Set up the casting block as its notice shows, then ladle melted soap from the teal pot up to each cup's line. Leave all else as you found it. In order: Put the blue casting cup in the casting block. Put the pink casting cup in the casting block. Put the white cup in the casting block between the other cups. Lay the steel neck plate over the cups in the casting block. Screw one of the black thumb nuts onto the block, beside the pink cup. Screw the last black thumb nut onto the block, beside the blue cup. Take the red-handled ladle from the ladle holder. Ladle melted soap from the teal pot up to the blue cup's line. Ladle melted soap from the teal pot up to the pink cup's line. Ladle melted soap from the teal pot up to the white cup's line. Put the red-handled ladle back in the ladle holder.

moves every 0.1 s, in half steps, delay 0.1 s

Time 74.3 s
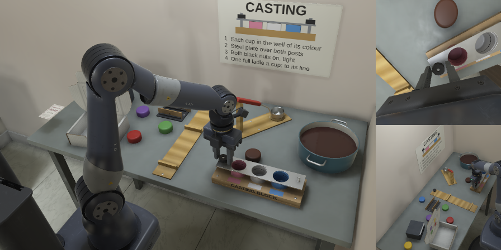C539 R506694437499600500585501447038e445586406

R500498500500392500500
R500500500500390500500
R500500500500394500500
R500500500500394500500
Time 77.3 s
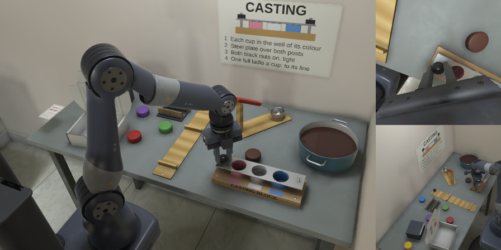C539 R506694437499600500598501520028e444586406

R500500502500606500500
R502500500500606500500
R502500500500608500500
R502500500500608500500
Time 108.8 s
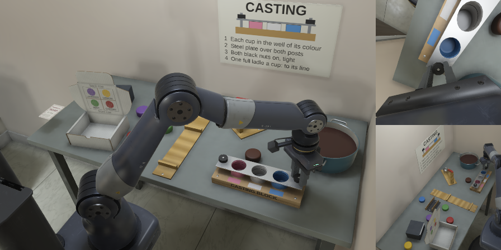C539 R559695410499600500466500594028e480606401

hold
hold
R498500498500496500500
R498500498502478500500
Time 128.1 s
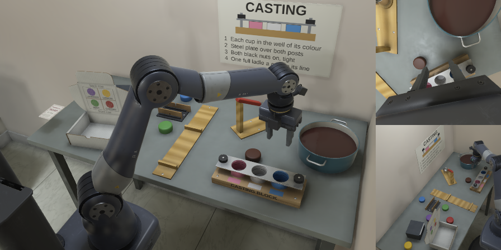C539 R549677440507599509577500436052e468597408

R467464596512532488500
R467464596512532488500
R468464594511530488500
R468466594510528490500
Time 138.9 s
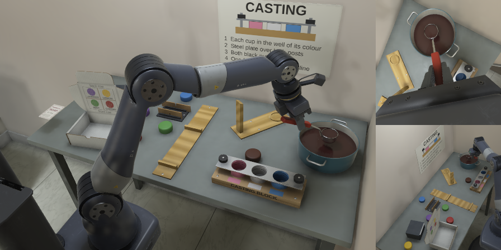C539 R564666439532594510530500405019e465596408

R498492500
R498494500
hold
hold
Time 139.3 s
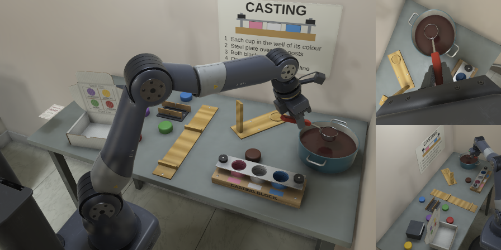C539 R564665439532594511531501405019e465595407

hold
hold
hold
hold
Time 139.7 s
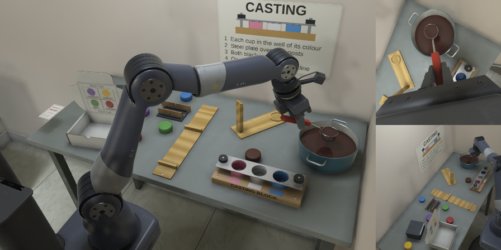C539 R564665438532594511531501405019e465595407

hold
hold
hold
hold
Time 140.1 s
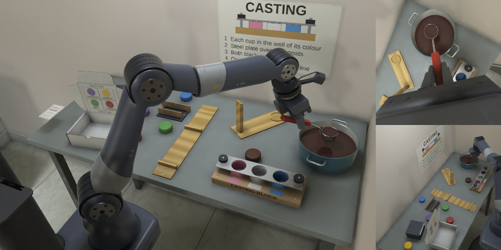C539 R564665439532594511531501405019e465595407

hold
hold
hold
hold
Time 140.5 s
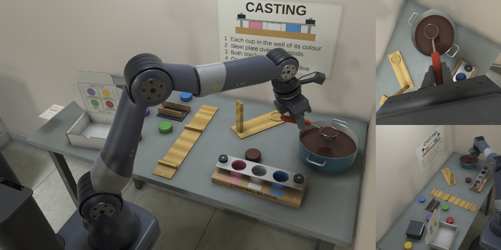C539 R564665439532594511531501405019e465595407

R496496497503502496500
R491492494
R484486487503500496500
R479486482
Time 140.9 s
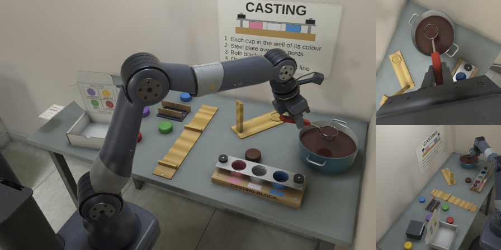C539 R562663437534593512530501405019e462593406

R470488476500502500500
R463490472
R455492467500504502500
R450496462498506502500
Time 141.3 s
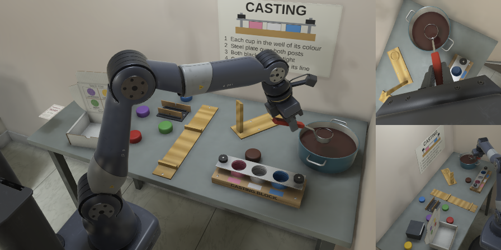C539 R556662432533594512529502404019e457590404

R445496459498506502500
R441496458498508502500
R439496456500508502500
R441498456500508500500
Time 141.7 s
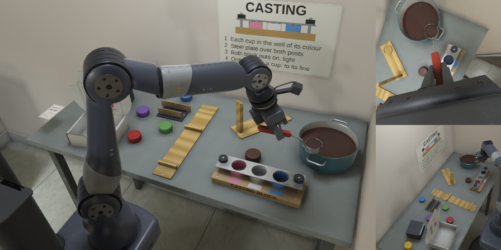C539 R542661422532594508523501403019e442585399

R439498456500508500500
R441498458498508502500
R443500458498506502500
R447504459498506502500
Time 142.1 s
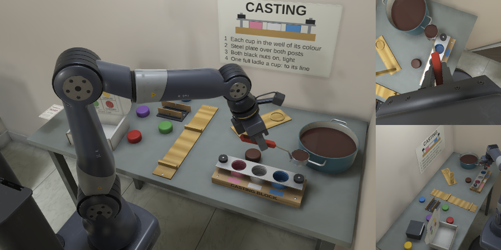C539 R531661414533594506518500402019e433583396

R450508464498506502500
R457512469498504502500
R466518473500502502500
R474522479500502500500
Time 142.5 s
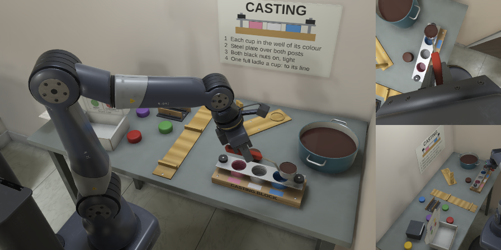C539 R520664406531595504515499401019e421582393

R482524486500502498500
R489520492503502496500
R495516495
R498510498
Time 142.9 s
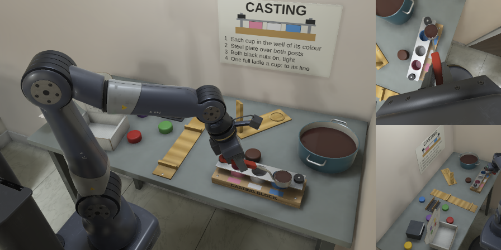C539 R517668404533594505513500401019e419582393

hold
hold
R500500500
hold
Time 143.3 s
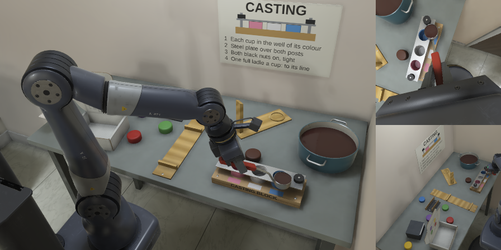C539 R517669403533594504513500401019e419582393

hold
hold
R502494500492494498500
R506490501482488501500
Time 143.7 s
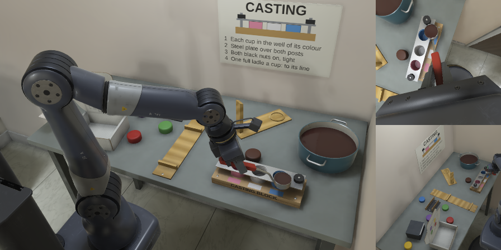C539 R517669403533594504514500401019e419582393

R507488505469482504500
R510484510456474506500
R513482515446468506500
R515484519442466505500
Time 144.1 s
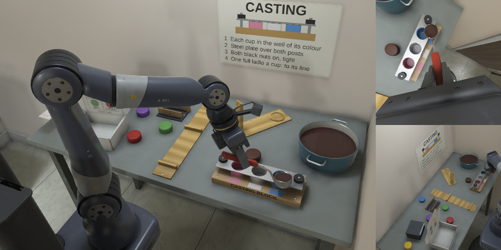C539 R519666405530594483530474408019e423582394

R514486525442466505500
R511488527442466507500
R509490528446468508500
R507494528448470506500
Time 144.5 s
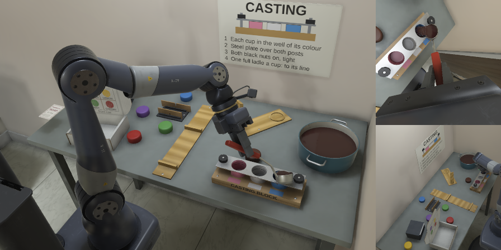C539 R522663411535579449555439443019e434583402

R505498527452472505500
R501500527454474505500
R499502524456476504500
R499504524458476504500
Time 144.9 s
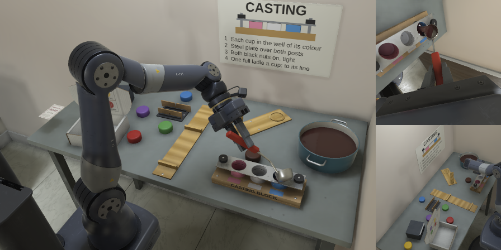C539 R522663417544559433566427480019e439586410

R500504522460476505500
R498506520462478505500
R496506520464478505500
R497506518462478505500
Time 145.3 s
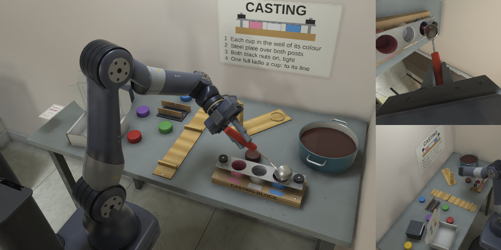C539 R522664421554542427569428509019e442587415

R495506515465480503500
R495506513467482504500
R493506513469482504500
R494504511469482504500
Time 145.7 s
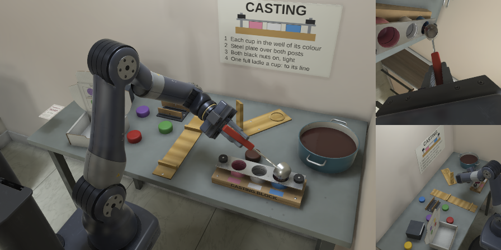C539 R521666425564525427568437538019e444590422

R494504509469482504500
R494506509471484503500
R495504505484490501500
hold
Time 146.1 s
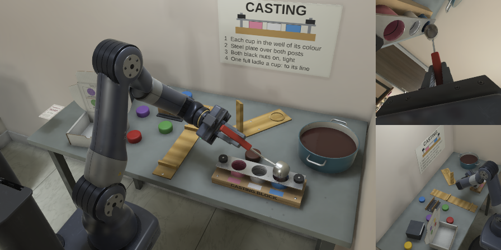C539 R520667427573511432563449559019e446592427

R500498498500500500500
hold
hold
hold
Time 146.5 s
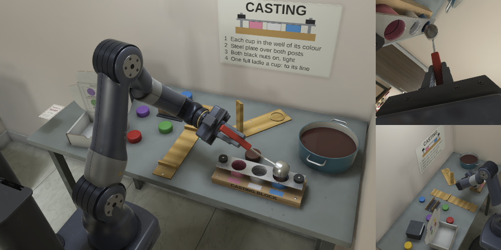C539 R520667427573511432563450559019e446592427

hold
R500498498502500500500
R502490490514506501500
R501482482529516499500
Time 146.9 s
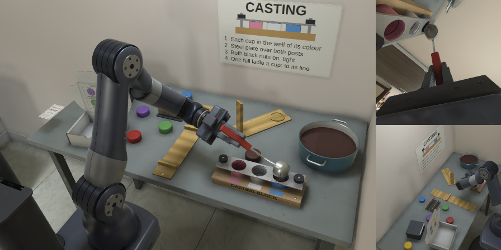C539 R520667427572513432563449558019e445592427

R503474472543524498500
R504472470551526498500
R503474474545520497500
R505476485533514498500
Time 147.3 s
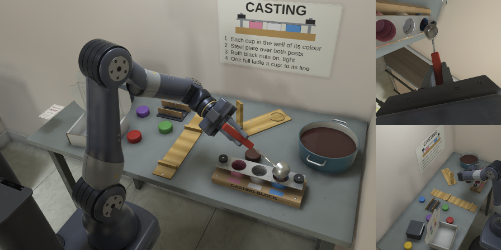C539 R521661421560537429570433524019e440587414

R522476502523512498500
R544474517523512498500
R564478525535518499500
R575484525547524499500
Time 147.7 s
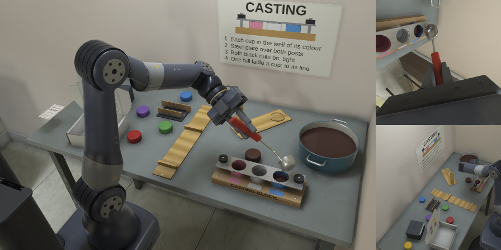C539 R528656423553549431571430505019e440586413

R573490522556526496500
R568494519558528495500
R560498518558528497500
R557504519558526497500
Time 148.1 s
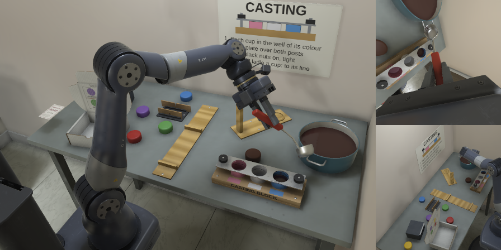C539 R543655428541574447566436461019e449589414

R560504526558528497500
R563506531558528497500
R564510537549524497500
R560514538537518497500
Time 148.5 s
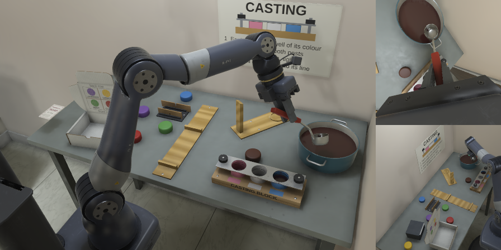C539 R559657435534591478551462423019e462595413

R541526528523510498500
R521538516513504498500
R509554506
R502564500
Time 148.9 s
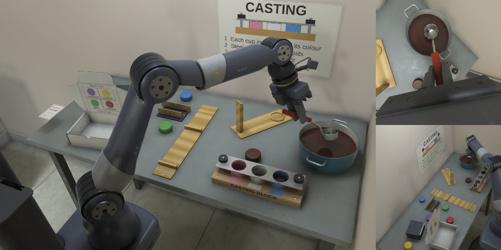C539 R565664440534593487547472416019e467598414

R498556500
R496536499
R498524500
R498520500
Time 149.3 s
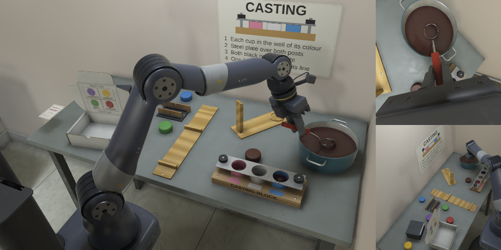C539 R565675440534593487547471416019e469600415

R498520500504502501500
R496516497508506502500
R497514495514510501500
R496512497520512500500
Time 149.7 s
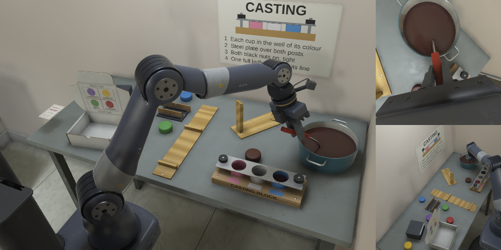C539 R565679439533594491543477413019e470600414

R496506497518508501500
R496502497510506502500
hold
hold
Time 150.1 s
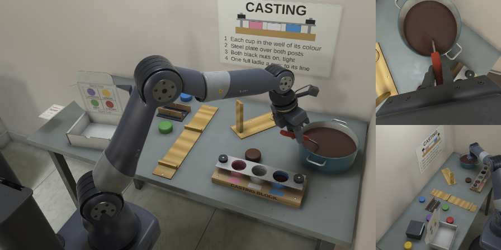C539 R564680439532595498539485409019e470599412

R498494500
R498488498
R500486498502500498500
R500486500
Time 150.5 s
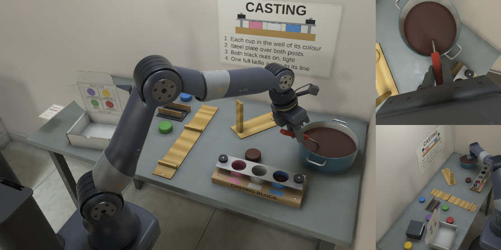C539 R564679439532595498539485409019e469599412

R498486500
R498484500
R498484498
R498484498
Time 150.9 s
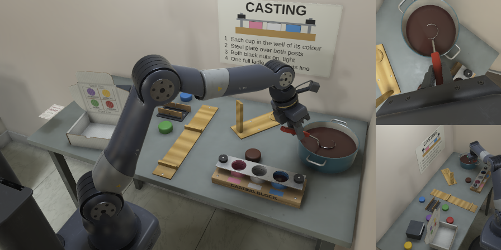C539 R564676439532595498539485409019e468598412

R498484500
R498484500
R498486500
R498486498504502501500
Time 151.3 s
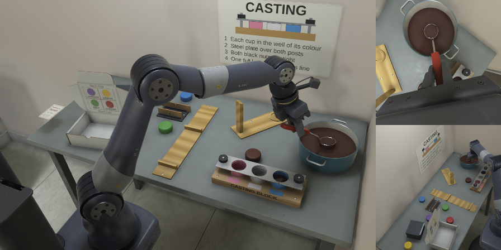C539 R564673439532595498539485409019e468598411

R498484498508504500500
R498480498511506498500
R496480499512508500500
R496480499514508501500
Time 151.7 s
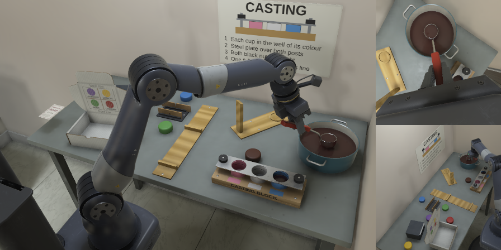C539 R564670439532595503536491407019e467597410

R496480497512506500500
R496480497512506500500
R498484498508506500500
R498486498504502499500
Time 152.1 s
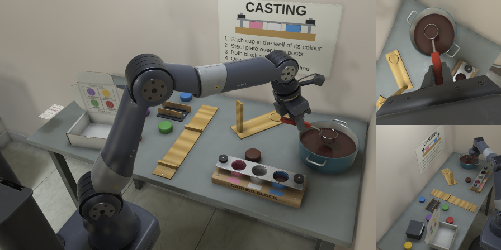C539 R564666439531594510531500405019e465596408

R498490500
R498492500
hold
hold
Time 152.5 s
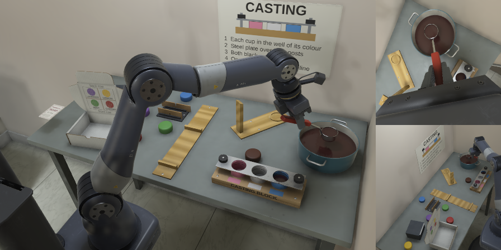C539 R564665438532594511531501405019e465595407

hold
hold
hold
hold
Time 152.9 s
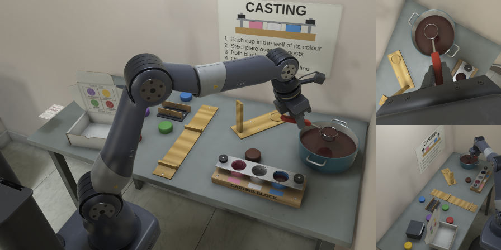C539 R564665438532594511531500405019e465595407

hold
R494494499501500496500
R491492496503500494500
R483488493
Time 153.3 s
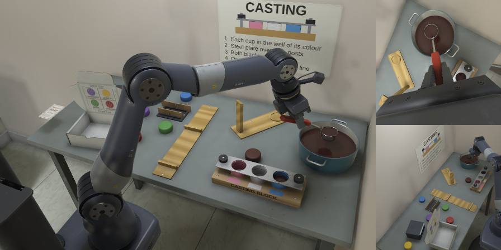C539 R563664438533594511531500405019e464595407

R476488489
R464488487
R456492483498498500500
R449494478
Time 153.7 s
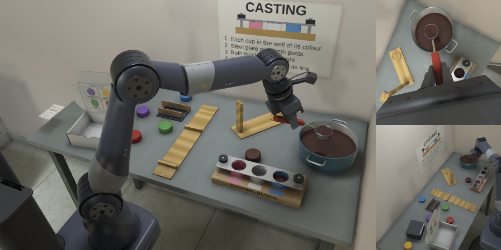C539 R557662436534593512531501405019e458591405

R444498475500496502500
R436498473499496504500
R432498471499496504500
R430498470500494502500
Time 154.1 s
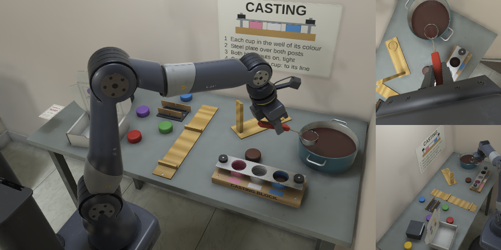C539 R542662430532594512534501406019e444586400

R431502468500494500500
R431502468500494500500
R429502468500494500500
R429502468500494500500
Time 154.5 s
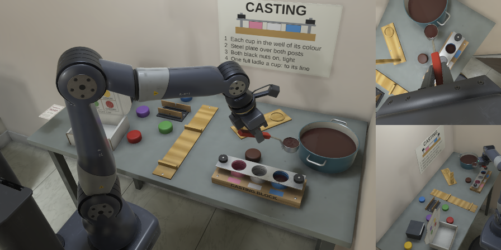C539 R529662424531594514538501408019e434583397

R431502468500492500500
R433500469
R432500471498494502500
R432500471497494504500
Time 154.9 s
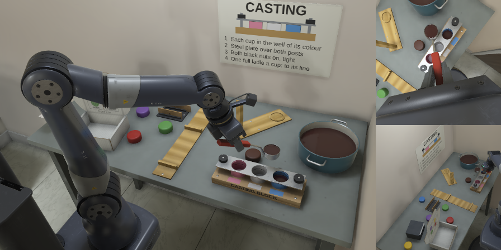C539 R512663416530594515543501410019e415582392

R436500471499496504500
R443502477500496502500
R451508480
R460512484
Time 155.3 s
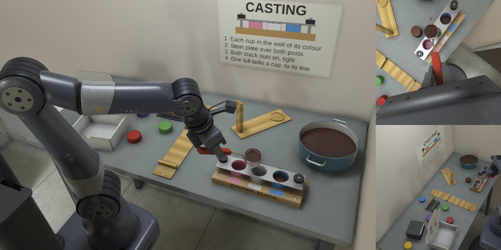C539 R500663412528595515546501411019e405583391

R468514488500498500500
R477518492
R485520493500500498500
R494514497501500496500
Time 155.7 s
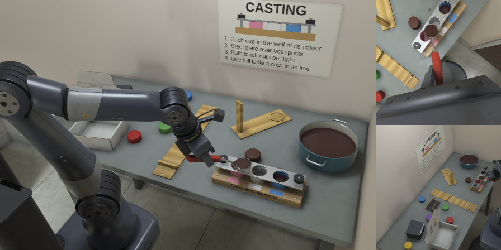C539 R494667409528595516546501411019e398584391

R498510498
hold
R500502500
hold
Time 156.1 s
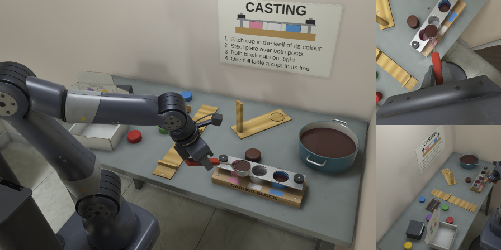C539 R493669409529594516546500411019e397584391

hold
hold
hold
hold
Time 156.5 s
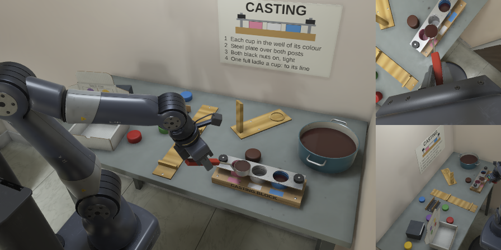C539 R493669409529594516546500411019e397584391

R502500502
hold
hold
hold
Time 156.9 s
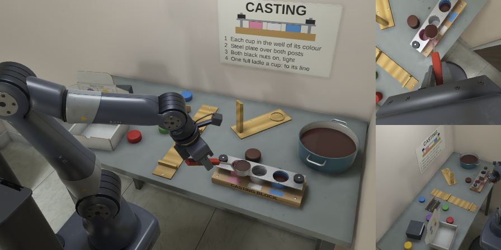C539 R493669409529594516546500411019e397584391

hold
hold
hold
R504496501493496497500
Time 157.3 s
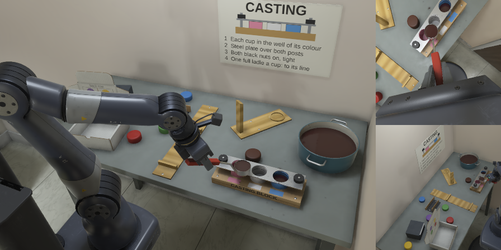C539 R493669409529594516546500411019e397584391

R506492503483488495500
R507486507469480492500
R508484512457474490500
R507482518449470488500
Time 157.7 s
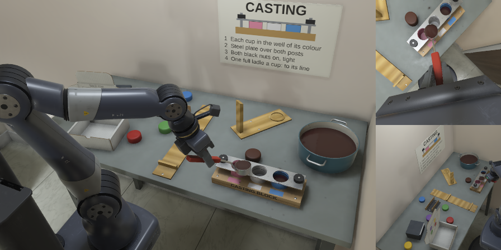C539 R494667410532595502556483419019e398584388

R506484522445468487500
R505486527444466485500
R503488529444466485500
R500490531445468487500
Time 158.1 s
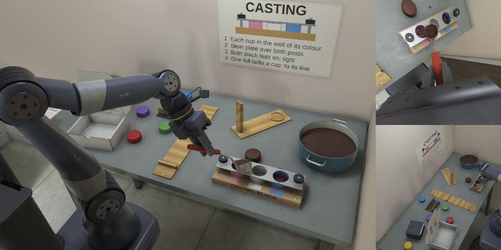C539 R495663416547583470570444455019e407583383

R498494530449470488500
R495498527453472489500
R493500525455472489500
R493502523459474490500
